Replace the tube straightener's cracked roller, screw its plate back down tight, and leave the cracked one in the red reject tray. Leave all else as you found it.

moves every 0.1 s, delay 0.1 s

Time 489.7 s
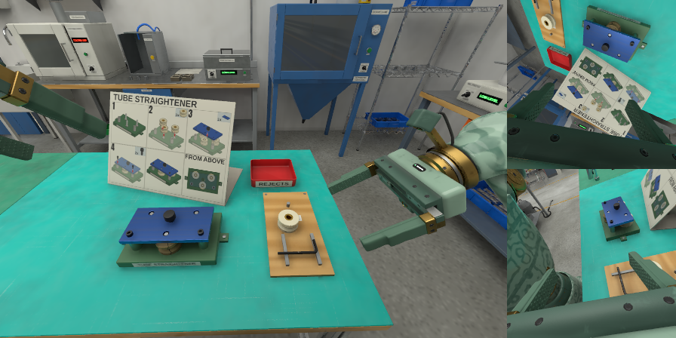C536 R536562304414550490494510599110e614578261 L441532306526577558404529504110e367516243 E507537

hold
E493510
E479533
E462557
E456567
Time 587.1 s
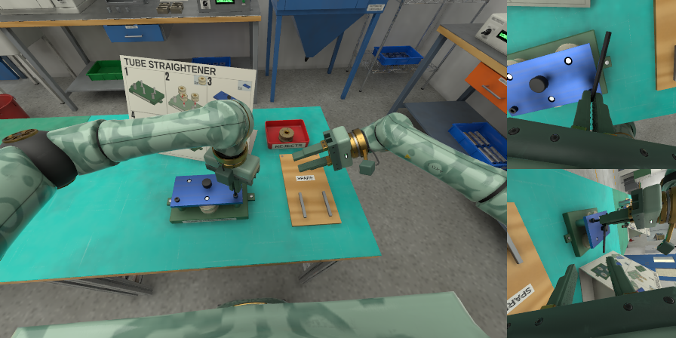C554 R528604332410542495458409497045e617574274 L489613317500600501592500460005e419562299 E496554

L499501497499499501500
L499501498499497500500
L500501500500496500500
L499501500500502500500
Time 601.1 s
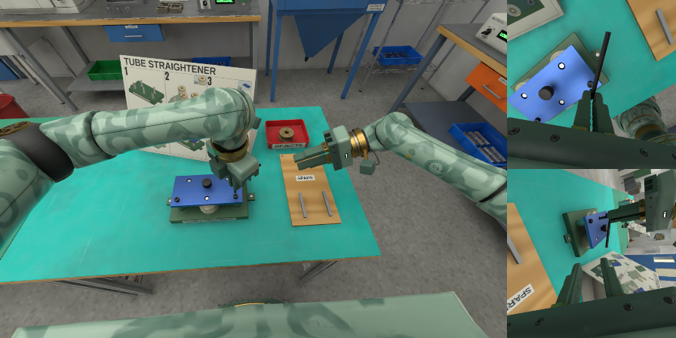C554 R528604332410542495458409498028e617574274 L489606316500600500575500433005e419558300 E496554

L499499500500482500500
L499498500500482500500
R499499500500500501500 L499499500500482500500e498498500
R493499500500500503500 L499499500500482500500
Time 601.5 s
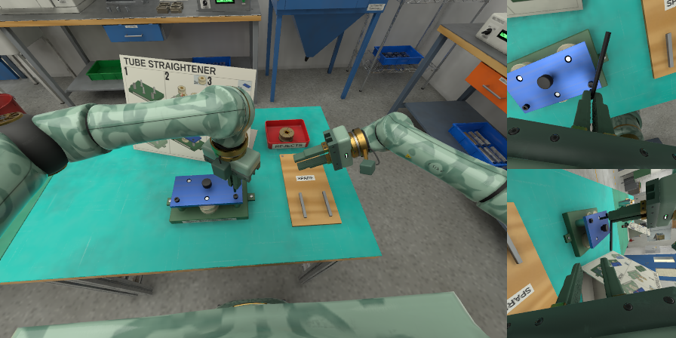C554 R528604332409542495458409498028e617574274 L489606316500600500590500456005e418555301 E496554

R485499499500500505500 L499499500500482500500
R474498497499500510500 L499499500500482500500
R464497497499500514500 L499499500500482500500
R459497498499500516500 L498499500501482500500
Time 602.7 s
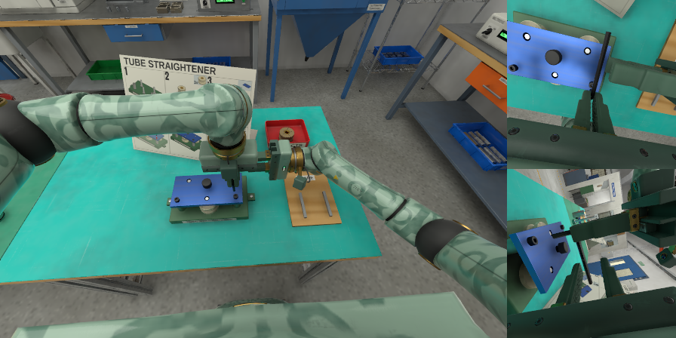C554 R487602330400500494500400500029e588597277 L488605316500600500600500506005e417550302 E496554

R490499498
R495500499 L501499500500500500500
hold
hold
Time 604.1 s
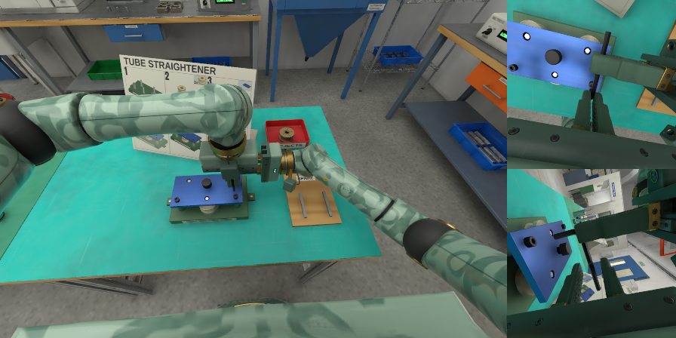C554 R484605330400500494500400500028e585598277 L488605316500600500600500507005e418550302 E496554

R501500500500500500478
hold
hold
R500499499
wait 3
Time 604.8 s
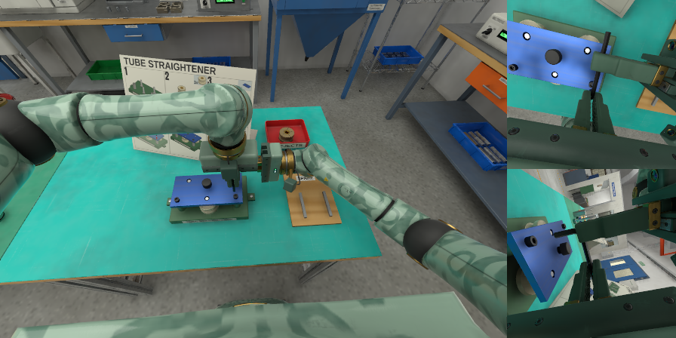C554 R484605330400500494500400500006e585598277 L488605316500600500600500507005e418550302 E496554

L500500500500500500535
hold
hold
hold
L500499499
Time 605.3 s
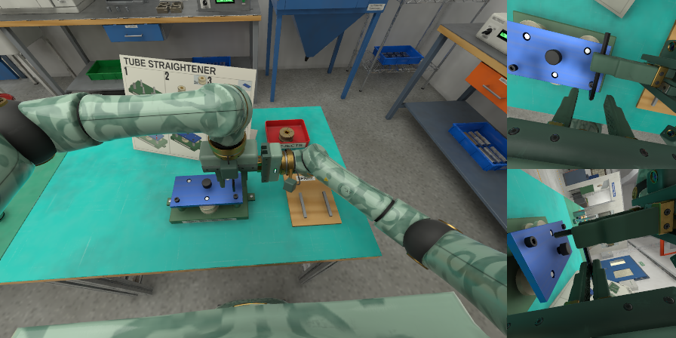C554 R484605330400500494500400500006e585598277 L488605316500600500600500507040e418550302 E496554

L500494499
L500488500e500495501
L500480500e499490501
L499473500
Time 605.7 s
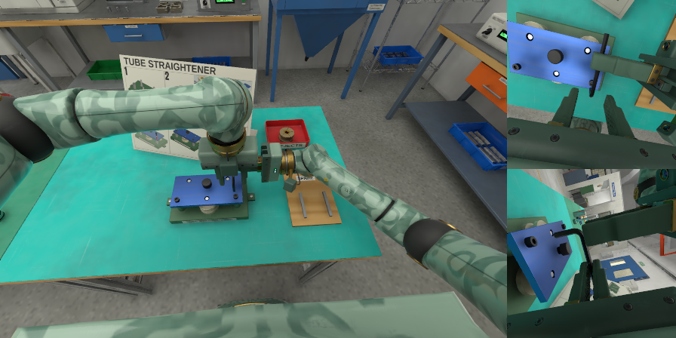C554 R484605330400500494500400500006e585598277 L488601316500600500600500507040e417547302 E496554

R502500498502498498500 L492472501501500500500
R506501496504496496500 L484477503503500500500
R511502495507494494500 L470486507505500501500
R516504492510491492500 L459494510507500501500
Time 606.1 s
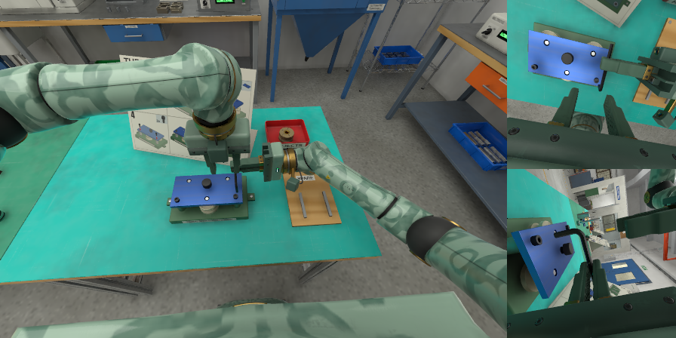C554 R487605329401506489495400494006e587596279 L481591318500600505600500506040e410540300 E496554

R519504491511489490500 L452498511508500501500e458506479
R519504491511489490500 L450500511509500501500e458510475
R519504491511489490500 L449500512509500501500e460509472
R520504491512489490500 L449500512509500501500
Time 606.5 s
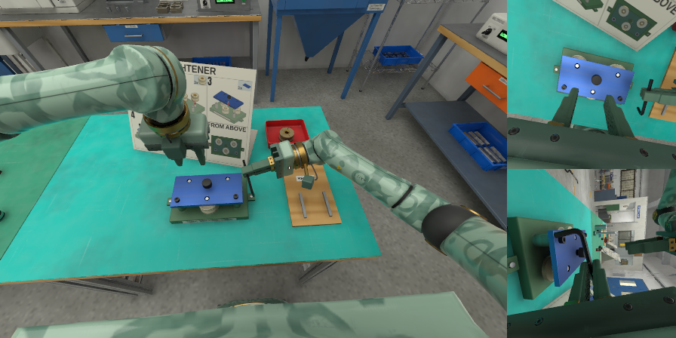C554 R495607325406523476483404476006e594590283 L460591323499598518600500506040e392543290 E496554

R521504491512488489500 L449500511509500501500
R521503491511488489500 L449500512509499501500
R521503492511489490500 L450500511509499501500
R521504492512489490500 L455500510508500501500
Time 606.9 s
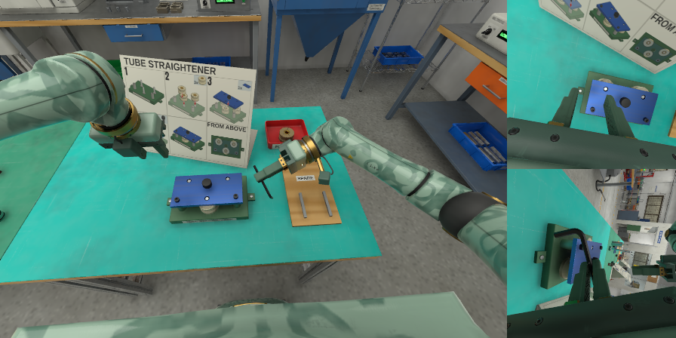C554 R504609321416542467474414457006e599584285 L438591328499595531600499507040e377546274 E496554

R521504493512488490500 L465500507506500501500
R521504493511488489500 L478500505504500501500
R522504493511489489500 L490500503
R522504493511489490500 L497499501
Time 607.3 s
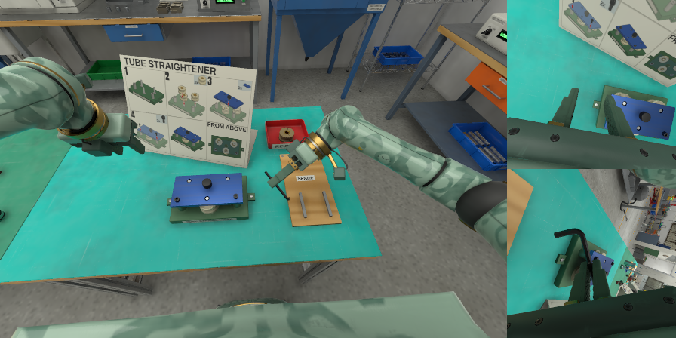C554 R513611318430561463470428438006e603578287 L427591331498593537600500506040e372547266 E496554

R522503494512489490500
R521503494512489490500 L500499499501500500500
R521503494511489489500
R521503494511489489500
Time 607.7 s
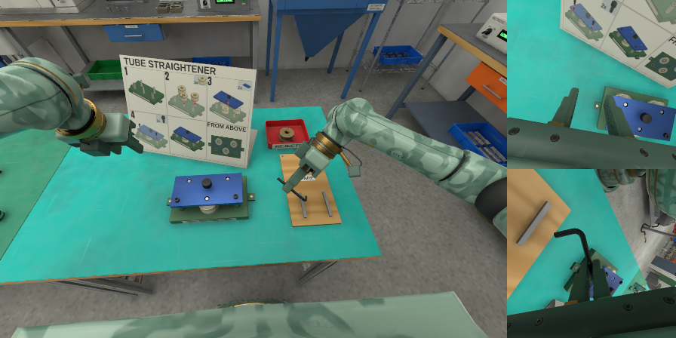C554 R523613316446577465472445422006e607573287 L427591331498593538600500506040e372547266 E496554

R521504494511489490500
R519506495511489490500
R516509497511489489500
R513512498512489489500
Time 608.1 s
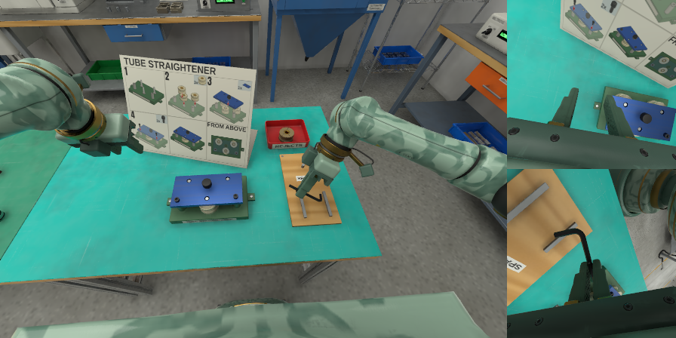C554 R531616314465590472478464409006e609570287 L427591331498593538600500506040e372547266 E496554

R512514498511489490500
R511515499511489490500
R510515499511489490500
R510514499512489490500
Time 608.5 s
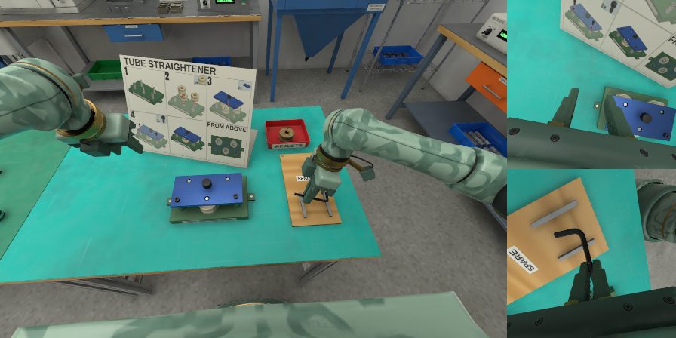C554 R536622313483597484490482402006e609570287 L427591331498593538600500506040e372547266 E496554

R510514500511489490500
R510513500510490490500
R508510500508493493500
R505506500506496496500
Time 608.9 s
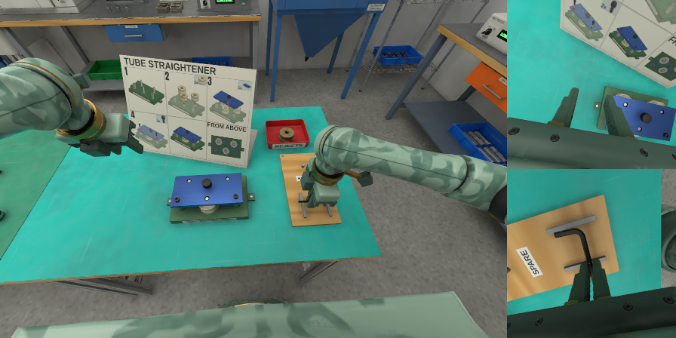C554 R540628313498600497503497400006e608572287 L427591331498593538600500506040e372547265 E496554

R502502500503498498500
R500500499501499499500
hold
hold
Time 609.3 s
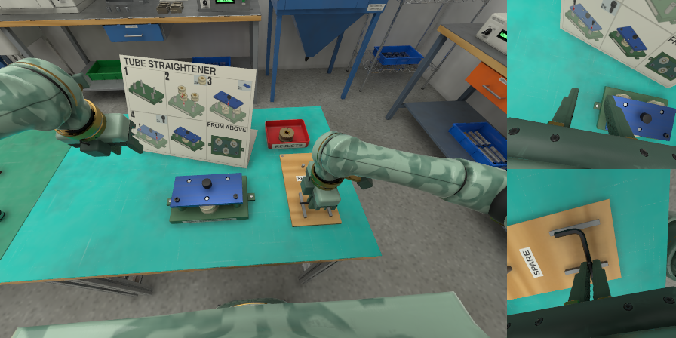C554 R540629313500600500505500400006e608573287 L427591331498593538600500506040e372547266 E496554

R500505499
R500510499500499500500
R500513499
R499513499
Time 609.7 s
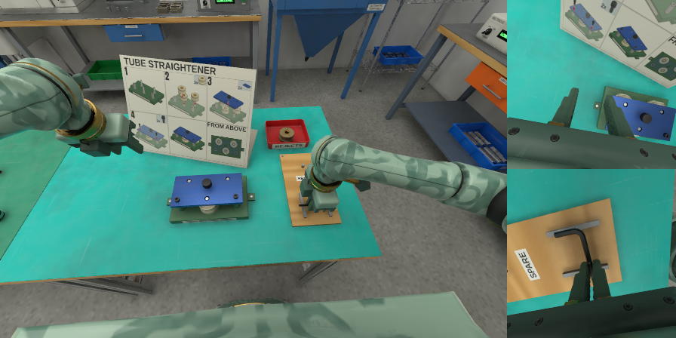C554 R540633313500600500506500400006e607575286 L427591331498593538600500506040e372547266 E496554

R499511499
R500506500
R501503500
hold
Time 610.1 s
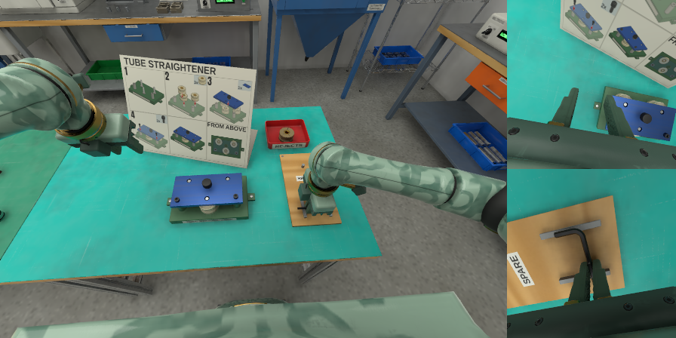C554 R540636313500600500506500400006e607576285 L427591331498593538600500506040e372547266 E496554

hold
hold
R500499500500500500522
hold
hold
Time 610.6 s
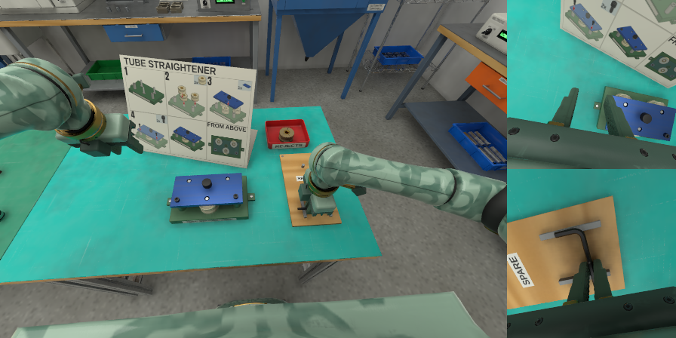C554 R540636313500600500506500400029e607576285 L427591331498593538600500506040e372547266 E496554

hold
R500497499
R500493499
R500486500
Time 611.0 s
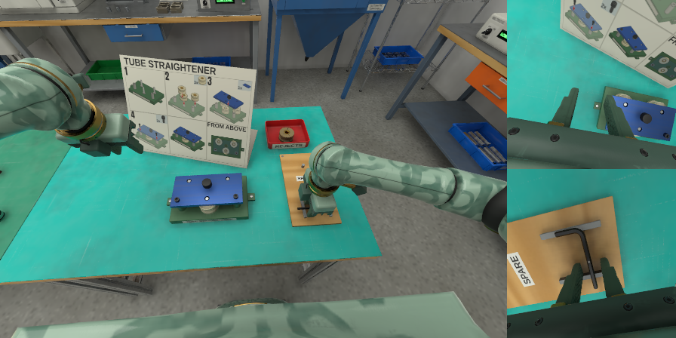C554 R540635313500600500506500400028e607576285 L427591331498593538600500506040e372547266 E496554

R500478500
R500473501
R500470504502500500500
R499470511506500500500
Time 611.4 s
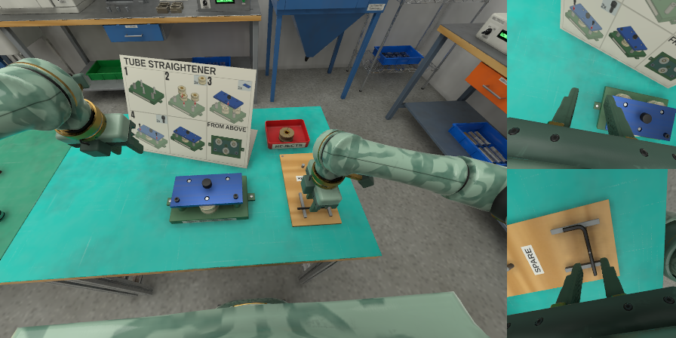C554 R540624314500600502506502400028e608570288 L427591331498593538600500506040e372547266 E496554

R499471519509500500500
R498472525512500501500
R498472530515500501500
R498472531516500501500
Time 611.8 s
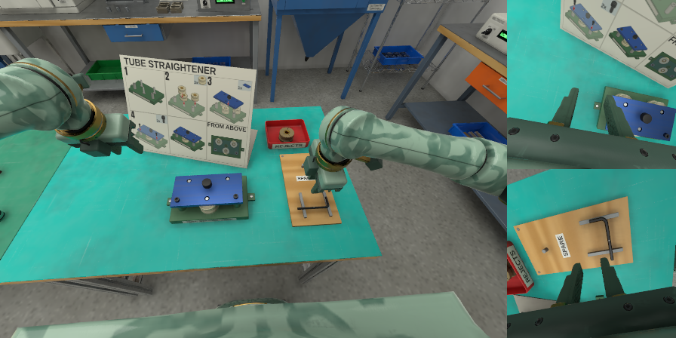C554 R540611324499598519506519402028e609564291 L427591331498593538600500506040e372547266 E496554

R498474529515500501500
R498479523513500501500
R499484516510500501500
R499491509
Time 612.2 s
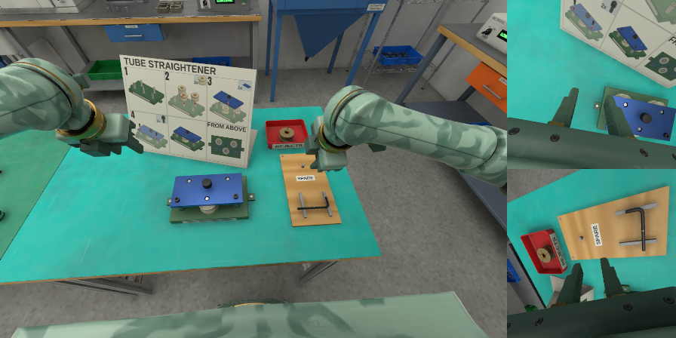C554 R539602335497593537505537407028e608562292 L427591331498593538600500506040e372547266 E496554

R500496504502500500500
hold
hold
hold
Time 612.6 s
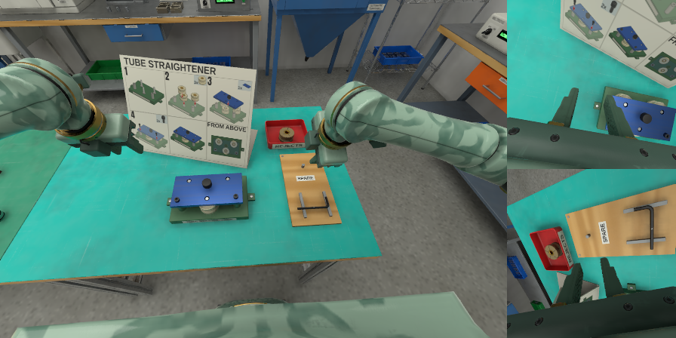C554 R539601336497592539505539408028e608562292 L427591331498593538600500506040e372547266 E496554

hold
hold
hold
hold
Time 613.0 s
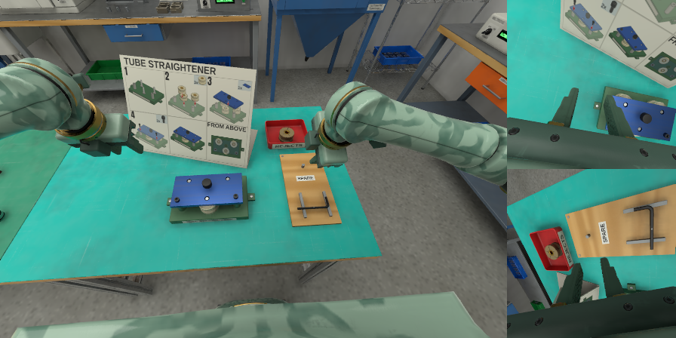C554 R539601336497592539505539408028e608562292 L427591331498593538600500506040e372547266 E496554

hold
hold
hold
hold
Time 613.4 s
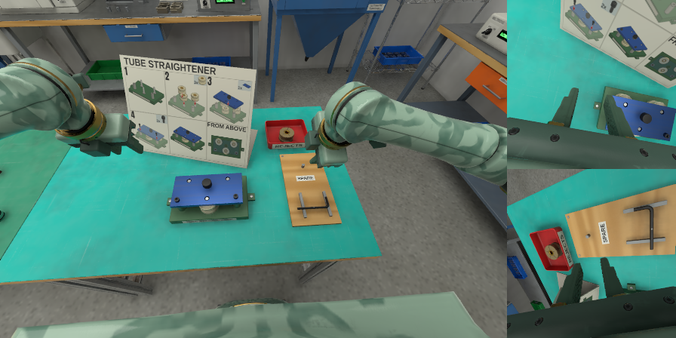C554 R539601336497592539505539408028e608562292 L427591331498593538600500506040e372547266 E496554

done
